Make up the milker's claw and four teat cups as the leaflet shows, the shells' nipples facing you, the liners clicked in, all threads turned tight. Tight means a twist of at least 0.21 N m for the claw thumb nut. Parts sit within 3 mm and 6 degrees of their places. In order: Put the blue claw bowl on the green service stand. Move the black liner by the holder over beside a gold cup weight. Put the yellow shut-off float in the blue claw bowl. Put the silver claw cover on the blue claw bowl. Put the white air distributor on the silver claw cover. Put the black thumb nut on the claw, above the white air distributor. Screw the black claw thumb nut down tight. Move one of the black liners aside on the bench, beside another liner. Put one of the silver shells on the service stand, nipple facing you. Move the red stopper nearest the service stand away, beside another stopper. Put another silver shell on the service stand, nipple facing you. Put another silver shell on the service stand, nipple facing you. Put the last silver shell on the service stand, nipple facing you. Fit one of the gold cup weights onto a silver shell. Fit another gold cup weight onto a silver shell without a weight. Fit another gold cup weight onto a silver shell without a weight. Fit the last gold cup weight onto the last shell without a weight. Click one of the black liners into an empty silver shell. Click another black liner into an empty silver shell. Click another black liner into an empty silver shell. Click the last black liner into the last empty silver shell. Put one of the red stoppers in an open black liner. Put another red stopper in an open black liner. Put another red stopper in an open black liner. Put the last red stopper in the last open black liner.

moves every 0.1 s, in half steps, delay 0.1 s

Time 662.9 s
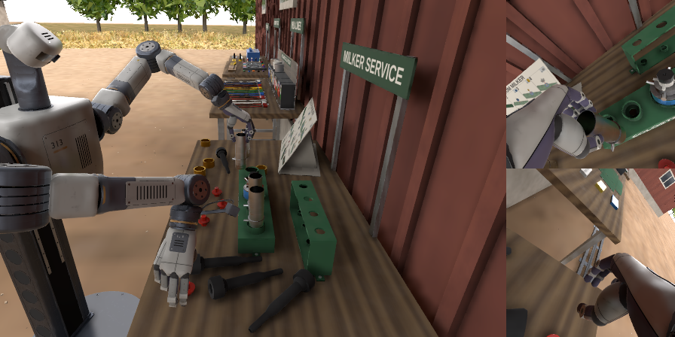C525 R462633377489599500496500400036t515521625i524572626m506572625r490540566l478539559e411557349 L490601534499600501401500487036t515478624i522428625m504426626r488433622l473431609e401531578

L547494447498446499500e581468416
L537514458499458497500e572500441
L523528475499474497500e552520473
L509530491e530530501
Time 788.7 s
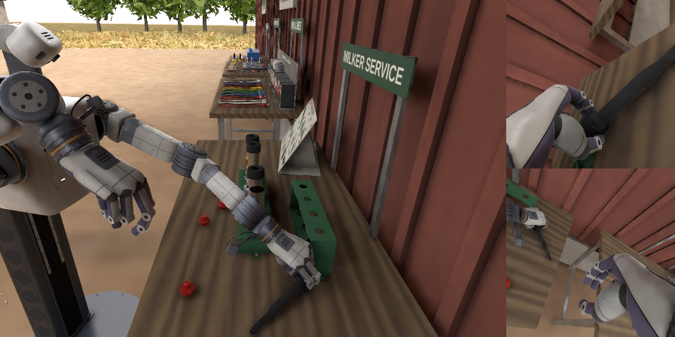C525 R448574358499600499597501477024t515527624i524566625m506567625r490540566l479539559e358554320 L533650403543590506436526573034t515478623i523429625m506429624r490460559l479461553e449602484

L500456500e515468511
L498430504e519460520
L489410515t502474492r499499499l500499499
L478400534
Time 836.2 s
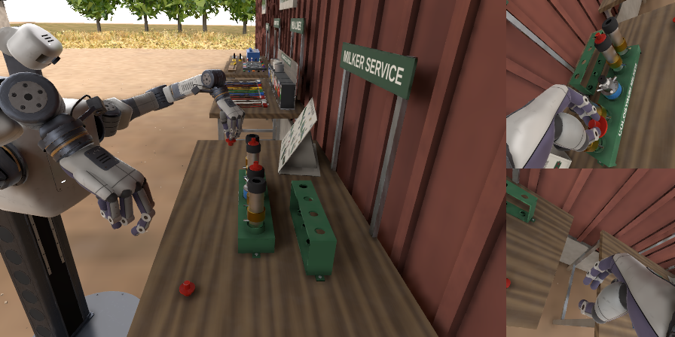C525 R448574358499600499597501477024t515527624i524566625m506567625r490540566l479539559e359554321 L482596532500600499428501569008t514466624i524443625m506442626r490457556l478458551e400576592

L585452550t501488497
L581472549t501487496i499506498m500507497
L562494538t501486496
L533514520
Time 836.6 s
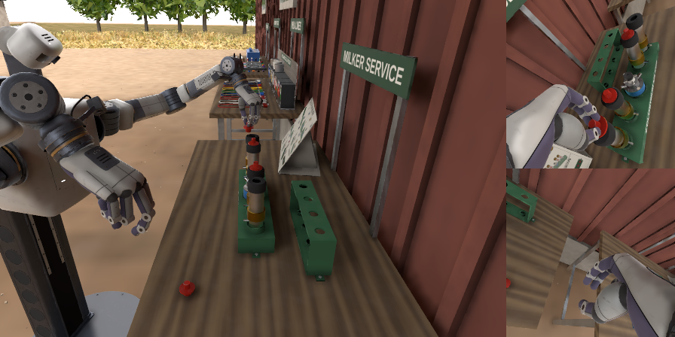C525 R448574358499600499597501477024t515527624i524566625m506567625r490540566l479539559e359554321 L498587542500600499428501569008t514465624i524443625m506442626r490457556l478458551e414578586

L510522507
Lt501491497i498505498m499506497
hold
hold
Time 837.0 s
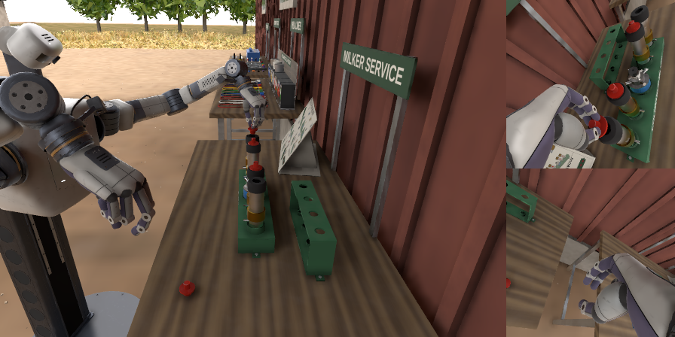C525 R448574358499600499597501477024t515527624i524566625m506567625r490540566l479539559e359554321 L501590544500600499428500569008t514466624i524443625m506442625r490457556l478458551e416579584

Lm500505498
hold
L500504500
L498506499499500497500
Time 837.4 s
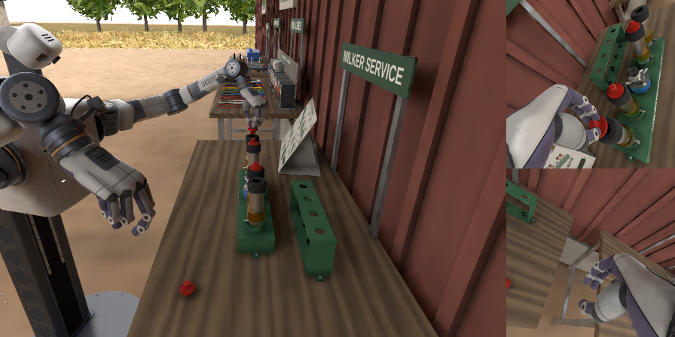C525 R448574358499600499597501477024t515527624i524566625m506567625r490540566l479539559e359554321 L501590544500600500428500569008t514466624i523443625m506443625r490457556l478458551e416579585

L498510499
L498510499500500496500
L498510499
L500510500
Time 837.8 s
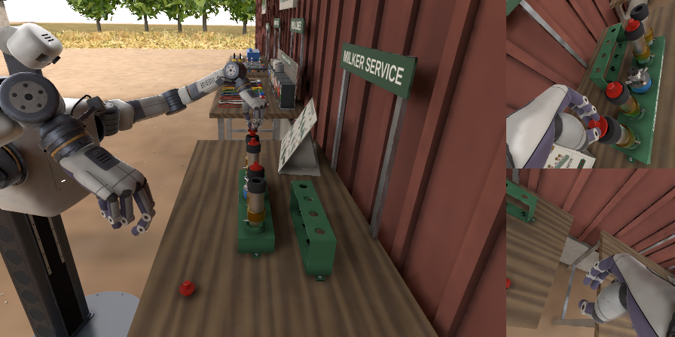C525 R448574358499600499597501477024t515527624i524566625m506567625r490540566l479539559e359554321 L500592544502600499428502569008t514466624i523443625m506443625r490457556l478458551e415579586

L500510500
L500508500
L500504500
hold
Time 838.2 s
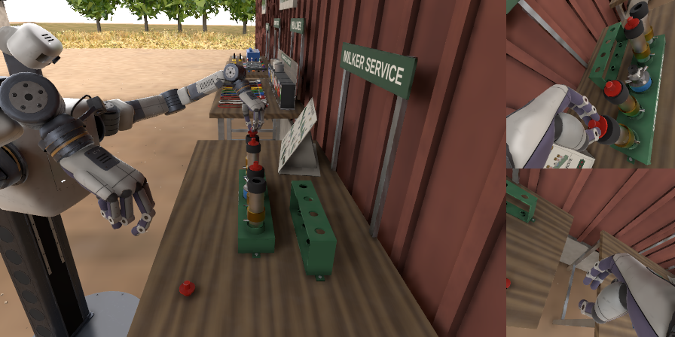C525 R448574358499600499597501477024t515527624i524566625m506567625r490540566l479539559e359554321 L500593544503600499428502569008t514466624i523443625m506443625r490457556l478458551e414580586

Lt501488496m500506497
Lt501487496i499506498m500507497
Lt501486496
L500502500503500504500
L504500497507500508500
L504500495512500512500
L505500494512500512500t500489497
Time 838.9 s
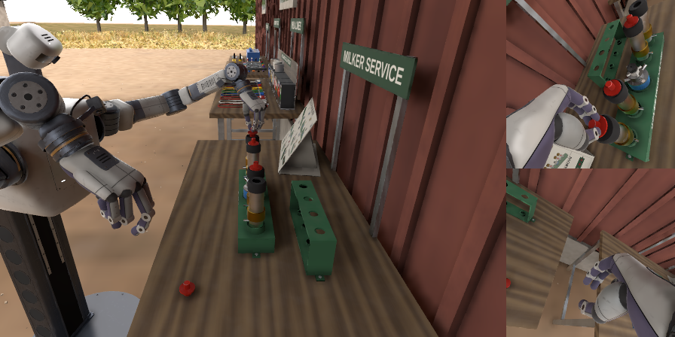C525 R448574358499600499597501477024t515527624i524566625m506567625r490540566l479539559e359554321 L500593543499600503428498569008t515465624i524443625m506443625r490457556l478458551e415580585

L504500495508500511500t500491497i499505498m499505497
L504502497
L500502500500500500500
L499502502494500493500i499504499m500505498
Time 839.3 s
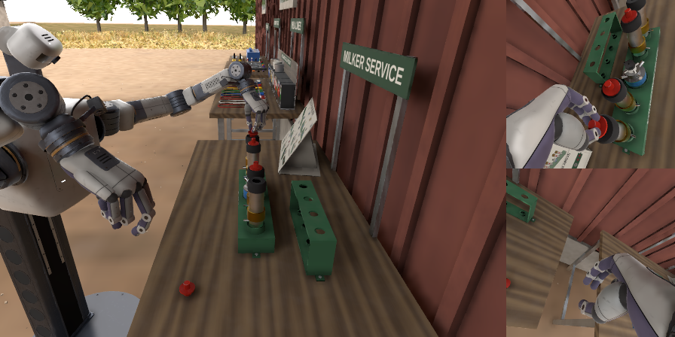C525 R448574358499600499597501477024t515527624i524566625m506567625r490540566l479539559e359554321 L501594543493600507428490569008t514466624i524444625m506443625r490457556l478458551e420580582

L496502505490500489500
L495502506488500488500
L495502506490500489500
Lt501490497i499506498m500506497
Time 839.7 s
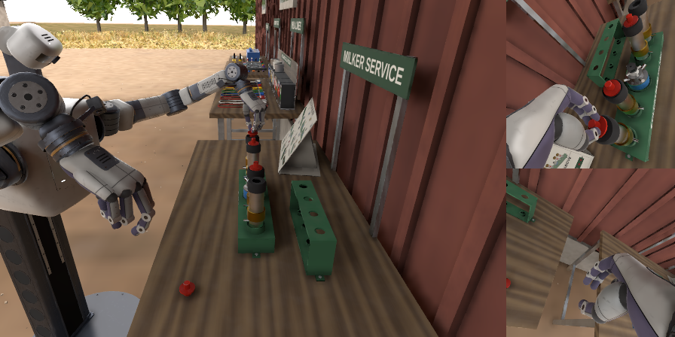C525 R448574358499600500597501477024t515527624i524566625m506567625r490540566l479539559e359554321 L500594543501600501428500569008t514465624i524443625m506442625r490457556l478458551e416580585

Lt501488497m500507497
L500502500t501490497
Lt501491498i499505498m500506498
Lt501488496i498506497m500507497
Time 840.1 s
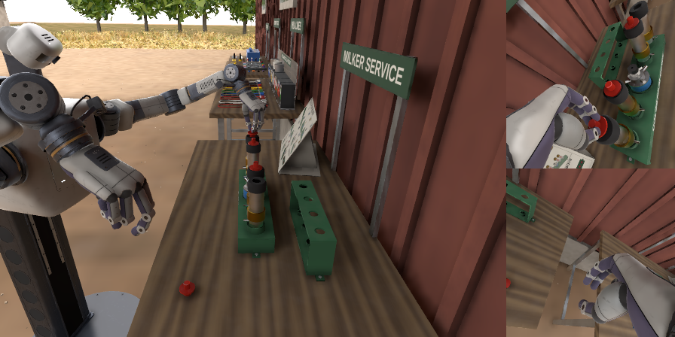C525 R448574358499600500597501477024t515527624i524566625m506567625r490540566l479539559e359554321 L500594543503600500428502569008t514465624i524443625m506442625r490457556l478458551e414580586

L499504502t502483494i498509496m499510495
L500508500t502481493
L500510500t502480493i498510496m499511495
L502514501t503478492i497511496m500512495
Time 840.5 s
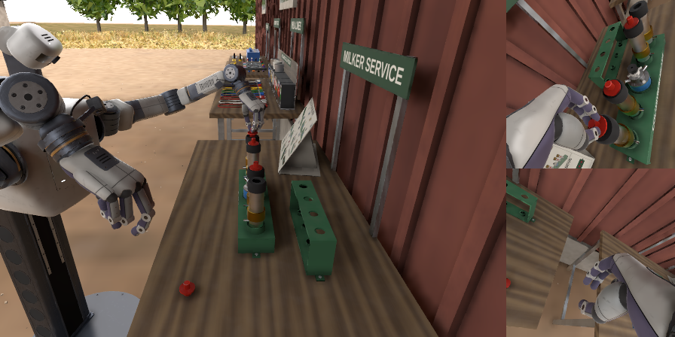C525 R448574358499600500597501477024t515527624i524566625m506567625r490540566l479539559e359554321 L500594544503600500428502569006t514465624i524444625m506443625r490457556l478458551e413580586

L502518501t503475490i497512495m500513494
L502522501t503474489i497513495
L500526500m499514493
L502526501
